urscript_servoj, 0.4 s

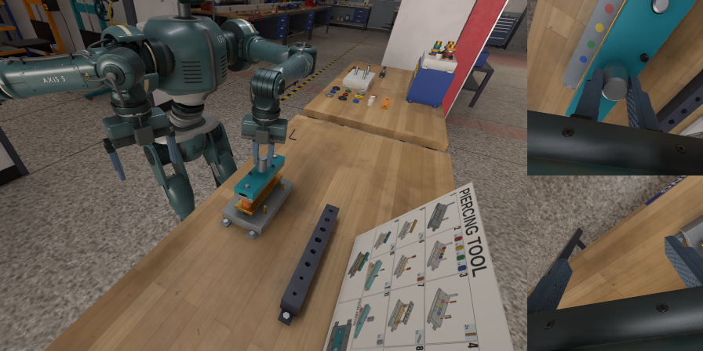R joints 111 83 -99 125 100 -98 53, 338 -346 203, 0 1 -100, 17 98 1, 104. L joints 92 -3 -89 71 -88 91 -163, 459 -90 158, 0 0 -100, 84 54 0, 26. Torso joints 430. Base. Camera 829 -537 549, -50 62 -61, 75 66 6
servoj([1.9361, 1.4401, -1.7193, 2.1733, 1.7430, -1.7149, 0.9186]) # right
rq_move(13) # right
servoj([1.6103, -0.0520, -1.5553, 1.2433, -1.5384, 1.5969, -2.8518]) # left
rq_move(195) # left
set_torso([0.430])
set_base([0.000, 0.000, 0.0000])

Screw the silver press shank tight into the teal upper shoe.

servoj([1.6119, -0.0520, -1.5543, 1.2428, -1.5371, 1.5983, -2.8523]) # left
rq_move(160) # left
